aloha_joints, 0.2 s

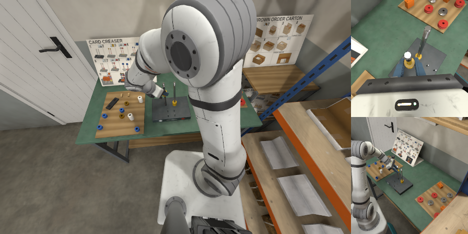R joints -51 19 117 -50 57 -57, 455 262 154, 50 -41 -76, -63 -78 1, 26. Torso joints 449. Base. Camera -8 156 646, 53 5 -85, 9 -100 0
[-0.896, 0.340, 2.034, -0.879, 0.999, -0.989, 0.24, 0.449, 0.000, 0.000, 0.000]

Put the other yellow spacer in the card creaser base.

[-0.897, 0.414, 2.068, -0.938, 0.929, -0.884, 0.00, 0.449, 0.000, 0.000, 0.000]
